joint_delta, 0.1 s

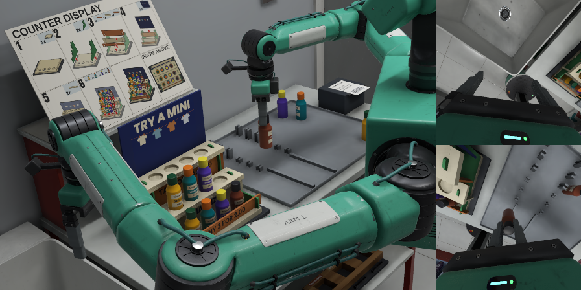R joints 102 67 -95 121 97 -93 42, 476 -324 190, -1 0 -100, 21 -98 0, 22. L joints 98 53 -83 92 -85 103 -140, 617 343 259, 0 0 -100, 0 -100 0, 110. Torso joints 636. Base. Camera 35 1181 939, 32 -83 -46, -94 -32 -8

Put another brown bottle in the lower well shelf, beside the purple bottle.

R516400491470521519703478 L501500501500501501500500 T498 B500500500
